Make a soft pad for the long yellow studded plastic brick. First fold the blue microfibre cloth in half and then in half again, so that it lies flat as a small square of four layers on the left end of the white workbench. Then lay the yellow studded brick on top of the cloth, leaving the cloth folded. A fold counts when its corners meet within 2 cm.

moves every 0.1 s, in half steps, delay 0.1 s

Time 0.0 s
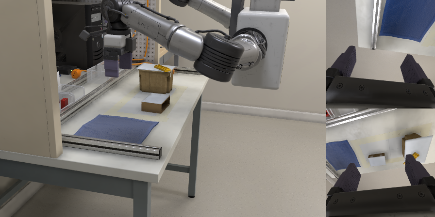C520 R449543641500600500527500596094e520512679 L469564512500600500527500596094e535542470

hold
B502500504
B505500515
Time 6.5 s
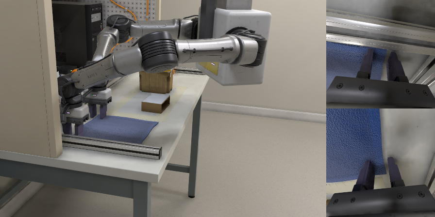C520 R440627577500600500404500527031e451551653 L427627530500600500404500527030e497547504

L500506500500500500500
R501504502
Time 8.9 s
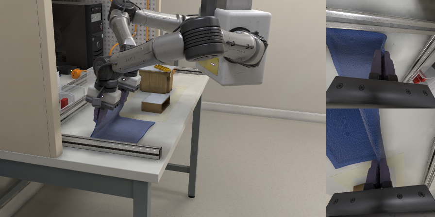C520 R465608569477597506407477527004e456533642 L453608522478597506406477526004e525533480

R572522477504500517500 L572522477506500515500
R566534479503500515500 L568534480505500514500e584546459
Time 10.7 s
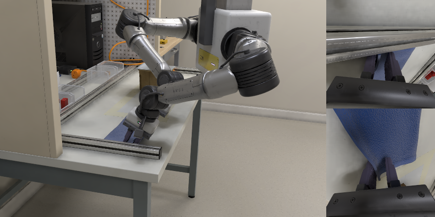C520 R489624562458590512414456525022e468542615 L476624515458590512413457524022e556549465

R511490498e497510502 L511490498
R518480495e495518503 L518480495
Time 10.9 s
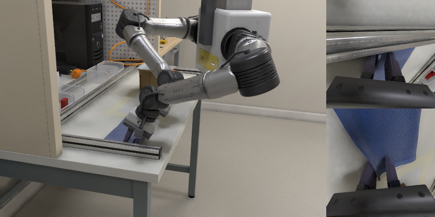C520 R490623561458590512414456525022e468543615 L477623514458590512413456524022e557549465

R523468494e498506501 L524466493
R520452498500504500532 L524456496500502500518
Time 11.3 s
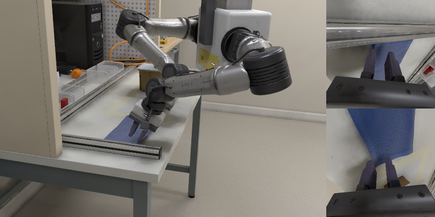C520 R494613562459590513415457531023e467540617 L482615514459591512414458528022e564547464

R488420574487552499500 L505474543488534494500
R480426580487554499500 L503480547487534492500
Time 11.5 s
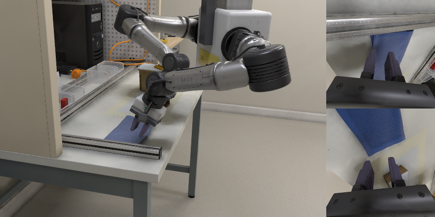C520 R494607568461591515420458544037e466538620 L482613517462591513417460538025e563546464

R471434581487554499500 L502484545487534492500
R463444584487554499500 L501488543488534494500
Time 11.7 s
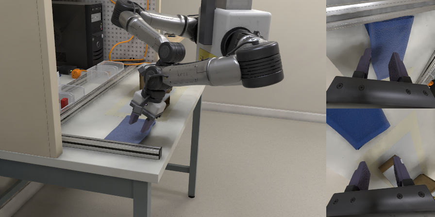C520 R490598578466592519433462564054e460531633 L483610523467594513422465552040e557543465

R456450588487556499500 L500492546488534494500
R455452589487556499500 L497496548488536494500
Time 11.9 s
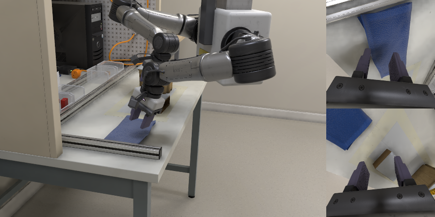C520 R487593585469593520444465575054e458530638 L483610526470594513427468560040e554543466

R454452588487554499500 L497500548487536492500
R454454588489554498500 L496500547487534492500e437476524
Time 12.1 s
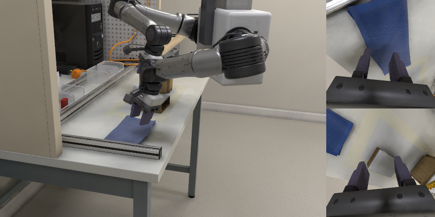C520 R482588594473594521460469586054e455527650 L483609532474596512435473571040e549541468

R456456588489554498500 L496502547487534492500e436474527
R458460590487554499500 L493502546488534494500e437478531
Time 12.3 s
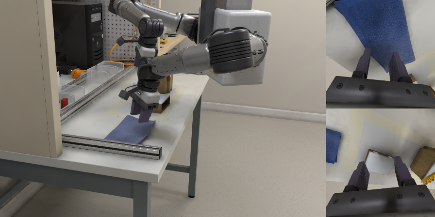C520 R476582606480595522482474595054e454524670 L482609538479597510446480582040e538537472

R460468593487554499500 L493502546488534494500
R465476597487554499500e522496631 L495502545488534494500
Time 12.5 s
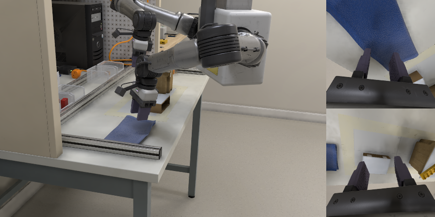C520 R472579616484597521501479598054e455523684 L481610543483598508456485589040e532535475

R472484600487552499500e531502629 L495502545487534492500
R477492604487552499500e539514631 L495502545487534492500
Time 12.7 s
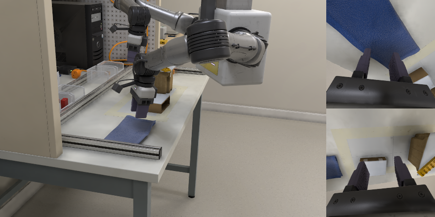C520 R469577626488598518520484597054e459523697 L481610547486599506467490594040e525533479

R478498605487554499500e548524627 L496504547488534494500
R477500604487554499500 L496504547488534494500
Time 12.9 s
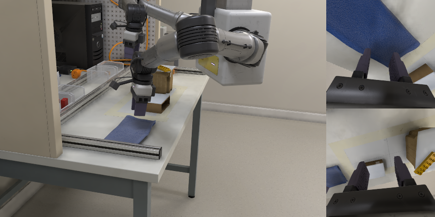C520 R467576637492598516539489591054e464526711 L480610552489599503479495598040e519532484

R477500604487554499500 L496506544488534494500
R478500605489554498500 L496510544487534492500
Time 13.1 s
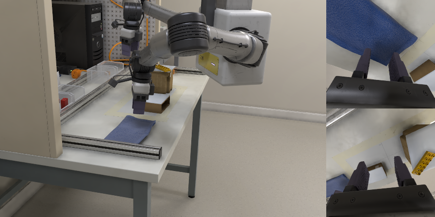C520 R464576648495599512556493583054e470530724 L480611557492600500492500600040e514531489

R479500604489554498500 L498514543487536492500
R478500602487552499500 L500516542488534494500
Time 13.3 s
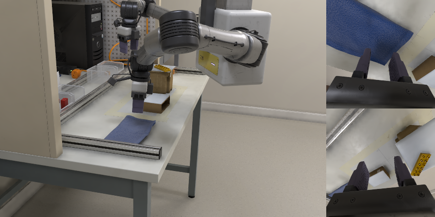C520 R462576659498600508571495570054e479534736 L479612562494600496505505600040e508531494

R480500591488546501500e580536578 L502518535489530495500
R483500577493538500500e566528557 L502518528491526497500
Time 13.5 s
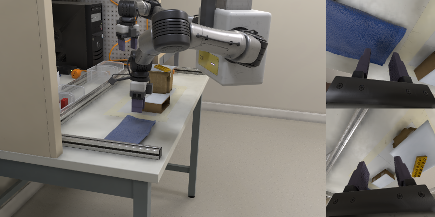C520 R460576670499600504582499557054e488539744 L480614566496600492516508598040e503531499

R485500556494530499500e548522538 L502516518492520496500
R490500538496522501500e534516525 L502514511495514496500
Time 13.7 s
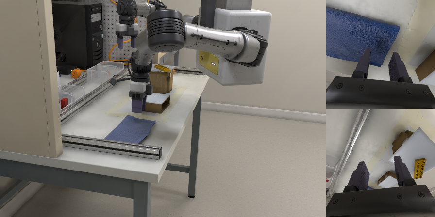C520 R458576676500600501588499547054e493541749 L480616568496599490524511596040e501532503

R495500521497512499500
hold
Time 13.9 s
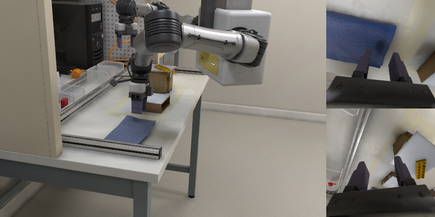C520 R458576679500600500591500542054e495542750 L480617568497599489527512596040e500532504

hold
hold
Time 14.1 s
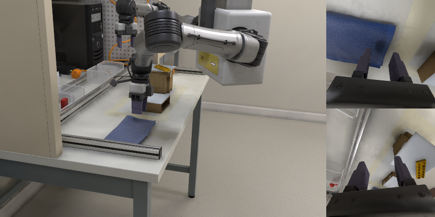C520 R458576679500600500591500542054e495542750 L480617568497599489527512596040e500532504

L501514502
L501528502
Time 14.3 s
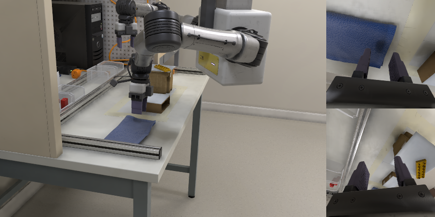C520 R458576679500600500591500542054e495542750 L480618568497599489527512596040e500533504

L501538502e487518514
L499538503498500501500e488518511
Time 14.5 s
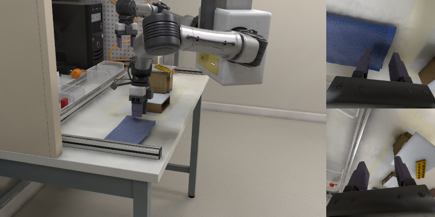C520 R458576679500600500591500542054e495542750 L480622568497599489527512596040e498535505

L498530501e492518506
L500522500e496516501
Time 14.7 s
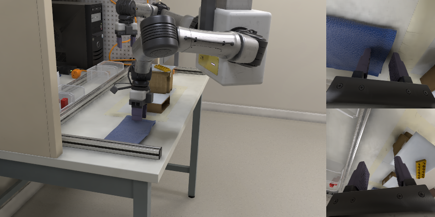C520 R458577679500600500591500542054e495542750 L480625569496599488527512595040e498536506

L502512499
hold
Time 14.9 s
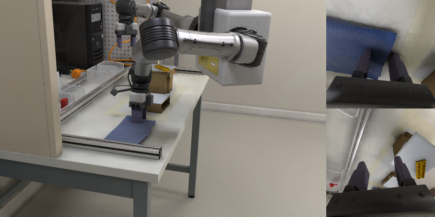C520 R458576679500600500591500542054e495542750 L480626569496599488527512595040e497538506

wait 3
L502502499500500500460
hold
hold
